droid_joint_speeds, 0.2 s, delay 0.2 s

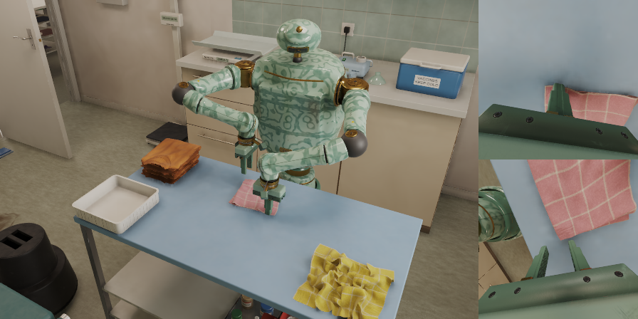R joints 98 29 -107 127 -128 91 -18, 345 -89 68, 0 0 -100, 100 1 0, 40. L joints 90 22 -103 89 -124 88 44, 495 85 15, 0 0 -100, 1 -100 0, 0. Torso joints 300. Base. Camera 1613 611 1001, -74 -43 -52, -49 87 -2

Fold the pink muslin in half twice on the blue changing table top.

[0.01, 0.02, 0.00, -0.06, 0.03, -0.02, -0.07, 0.64, 0.12, 0.05, 0.04, 0.11, 0.06, 0.11, 0.02, 1.00, 0.000, 0.000, 0.000, 0.00]
